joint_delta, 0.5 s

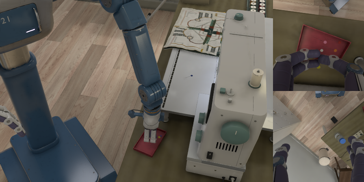R joints 136 0 45 0 -88 -90, 669 -225 486, 3 0 -100, 0 100 0, 126, tips 0 -75 146, 12 74 147, -12 74 147. L joints 109 6 83 -5 -25 -47, 572 269 45, 0 1 -100, -70 72 0, 0, tips 0 8 129, 12 -5 130, -12 -5 131. Torso joints 810. Camera 1175 -189 1006, -60 40 -69, 57 82 -2

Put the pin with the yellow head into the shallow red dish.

R500500500500499500500 L490499496505507493500t500497498i500502498m500502498
